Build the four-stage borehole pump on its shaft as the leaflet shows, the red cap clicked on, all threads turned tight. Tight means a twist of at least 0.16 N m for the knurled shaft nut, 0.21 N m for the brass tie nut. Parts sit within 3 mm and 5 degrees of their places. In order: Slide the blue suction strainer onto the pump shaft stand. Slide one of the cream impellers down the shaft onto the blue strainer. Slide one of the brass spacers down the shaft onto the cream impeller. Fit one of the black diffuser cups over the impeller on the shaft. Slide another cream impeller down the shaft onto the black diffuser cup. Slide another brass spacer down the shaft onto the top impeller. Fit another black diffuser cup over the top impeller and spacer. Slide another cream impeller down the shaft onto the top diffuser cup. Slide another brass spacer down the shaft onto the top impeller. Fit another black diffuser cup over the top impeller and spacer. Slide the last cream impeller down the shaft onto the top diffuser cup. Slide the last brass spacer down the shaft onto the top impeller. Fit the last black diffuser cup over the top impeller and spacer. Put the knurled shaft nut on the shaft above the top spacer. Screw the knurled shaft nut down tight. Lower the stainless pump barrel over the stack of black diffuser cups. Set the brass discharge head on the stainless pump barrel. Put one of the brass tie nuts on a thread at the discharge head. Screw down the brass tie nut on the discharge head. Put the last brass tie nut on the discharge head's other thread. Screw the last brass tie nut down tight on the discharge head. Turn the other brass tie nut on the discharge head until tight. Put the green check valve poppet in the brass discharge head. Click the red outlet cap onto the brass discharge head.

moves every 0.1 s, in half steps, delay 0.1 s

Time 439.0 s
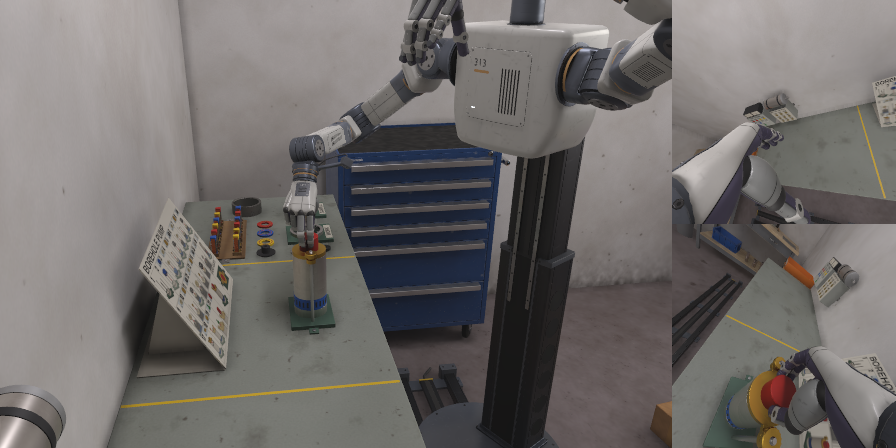C522 R484641567501600498488498401039t515520624i525574625m506574624r490543556l478542551e518593666 L539521466500600500579500561096t515512623i521394624m504394625r487393622l472396602e626511450

Rt502529491i498486496m499487496
Rt501510498i499495499m500495499
Rt500499500i500501500m500501500
Rt500497500i500503500m500503500
Rt500495500i500505500m500505500
Rt500490499i499510500m500510500r500500503l500499504
Rt500493500i499507500m500507501r500499504l500499503
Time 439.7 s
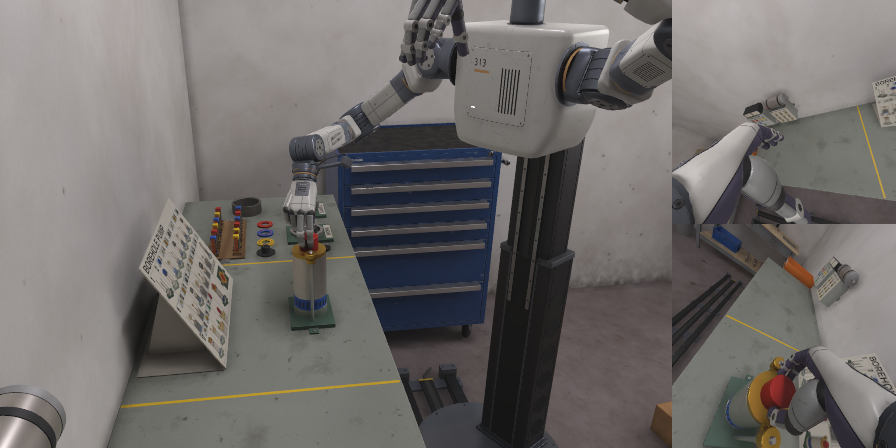C522 R483641567501600499488499401048t515516624i525578625m506579625r490543556l478542551e518592666 L539521466500600500579500561096t515512623i521394624m504394625r487393622l472396602e626511450

Rt500497500i499502500m500502501r500498507l501498506
Rr500499504l500500503
Rm500498500r500501503l500500503
Rr500500502l500500502
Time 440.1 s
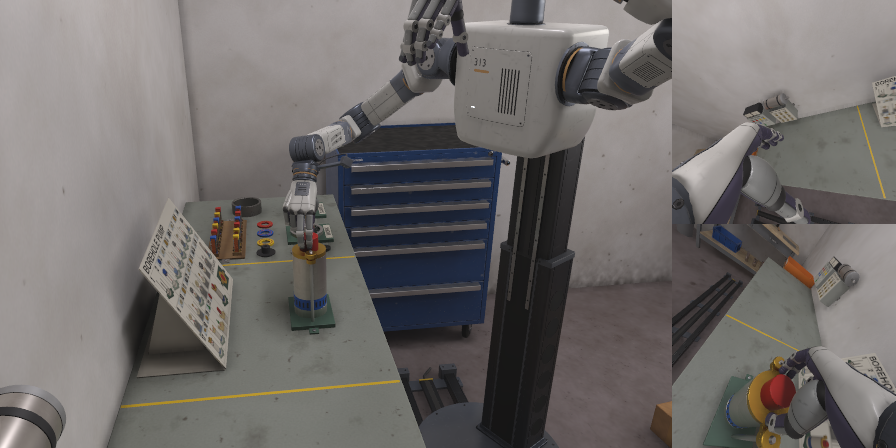C522 R483641567501600499488499401057t515511624i524583625m506583626r490541563l478540556e518592666 L539521466500600500579500561096t515512623i521394624m504394625r487393622l472396602e626511450

Rr500500502
hold
Rr500499501l501500501
R502488501t500489500i500512500m500512500r500499501
R506468500
R516442502r500500501l500499501
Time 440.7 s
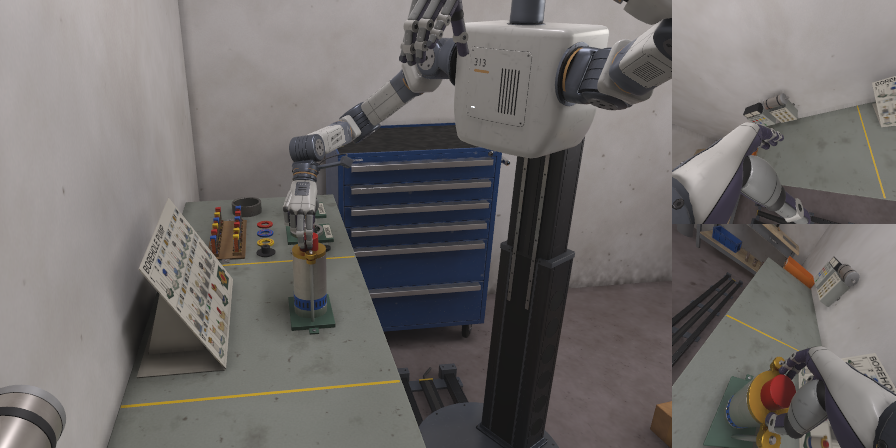C522 R484639567501600499488499401068t515506624i524589626m506589626r490540565l479540559e517591667 L539521466500600500579500561096t515512623i521394624m504394625r487393622l472396602e626511450

R534422506t500496500
R549410507e493468523
R557406508e492468520
R551416508
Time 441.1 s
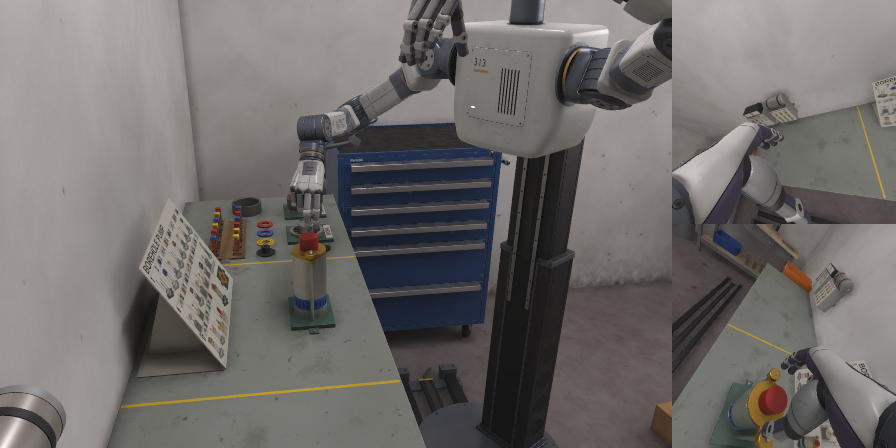C522 R491623568500600499488499401080t515499624i524594625m506594625r490540566l478539560e516585671 L539521466500600500579500561096t515512623i521394624m504394625r487393622l472396602e626511450

R541434506501500498500
R524460504
R511482500
hold
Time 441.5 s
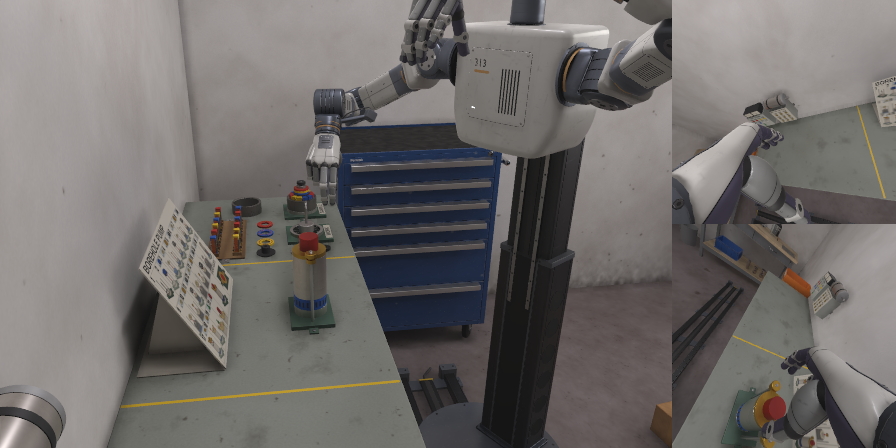C522 R498612569501600499488499401080t515499624i524594625m506594625r490540566l478539560e514581673 L539521466500600500579500561096t515512623i521394624m504394625r487393622l472396602e626511450

hold
hold
hold
hold
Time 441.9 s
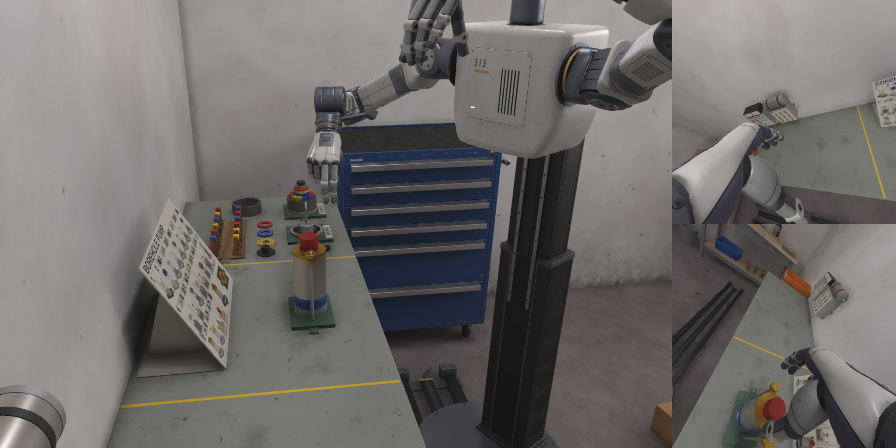C522 R499611569501600499488499401080t515499624i524594625m506594625r490540566l478539560e514581672 L539521466500600500579500561096t515512623i521394624m504394625r487393622l472396602e626511450

hold
hold
hold
hold
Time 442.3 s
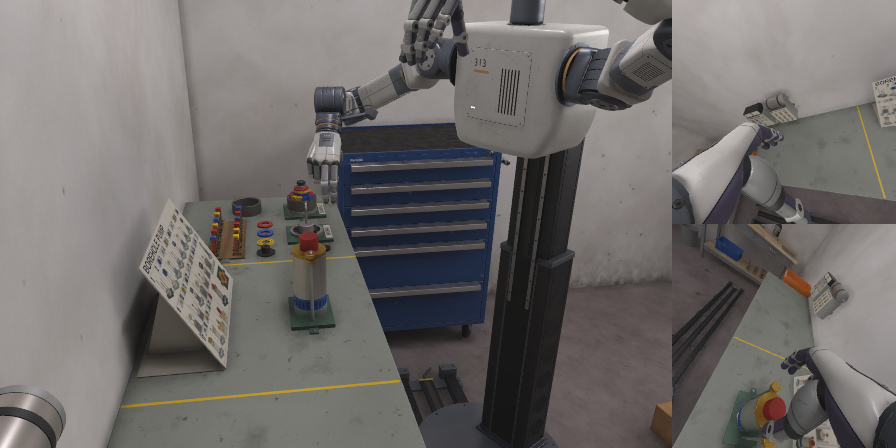C522 R498611569501600499488499401080t515499624i524594625m506594625r490540566l478539560e514581672 L539521466500600500579500561096t515512623i521394624m504394625r487393622l472396602e626511450

done
